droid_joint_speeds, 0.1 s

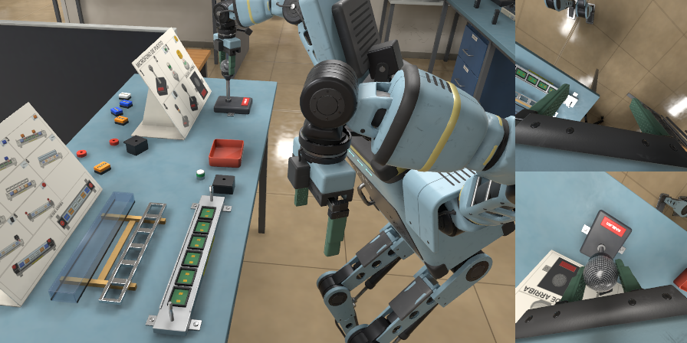R joints 22 136 -44 65 -21 75 110, 327 -742 1020, 1 -1 -100, -33 94 -1, 51. L joints 16 136 41 90 -45 103 -151, 440 345 1174, 0 0 -100, 0 100 0, 110. Torso joints 326. Base. Camera 679 819 1604, -25 -80 -55, -96 28 1

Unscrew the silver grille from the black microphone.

[0.26, -0.20, 0.27, 0.00, -0.51, 0.16, -1.71, 0.62, 0.00, -0.01, 0.00, 0.00, 0.00, 0.00, 0.00, 0.00, 0.000, 0.000, 0.000, 0.00]
